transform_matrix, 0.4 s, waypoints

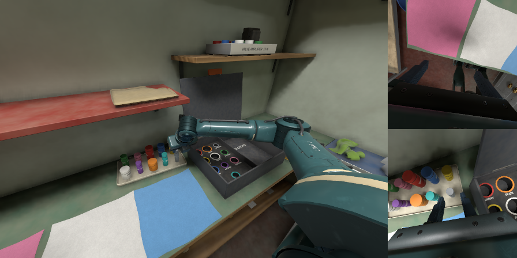R 565 -268 101, 56 -8 -82, -14 -99 1, 38. L 330 269 210, 0 0 -100, 0 -100 0, 110. Base. Head -33 30. Camera 105 -49 495, 73 -47 -50, -55 -84 0
right matrix: 0.815 -0.137 0.563 0.565 -0.109 -0.991 -0.084 -0.268 0.569 0.007 -0.822 0.101; gripper: 0.038
left matrix: 1.000 0.002 0.001 0.330 0.002 -1.000 0.000 0.269 0.001 0.000 -1.000 0.210; gripper: 0.110
base: 0.000 0.000 0.000
head: -0.577 0.524

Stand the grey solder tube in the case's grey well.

right matrix: 0.814 -0.135 0.565 0.578 -0.107 -0.991 -0.082 -0.262 0.570 0.006 -0.821 0.093
left matrix: 1.000 0.001 0.001 0.330 0.001 -1.000 0.000 0.269 0.001 0.000 -1.000 0.210
head: -0.577 0.526
